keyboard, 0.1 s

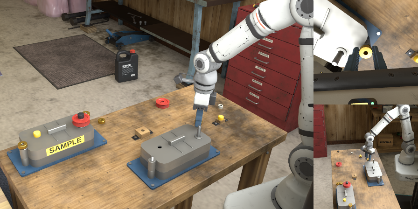R 183 649 990, 0 100 0, 20 0 98, 27. Base. Camera 746, 3 51 86, 100 -6 0

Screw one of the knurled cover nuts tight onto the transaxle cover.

> f2 x4
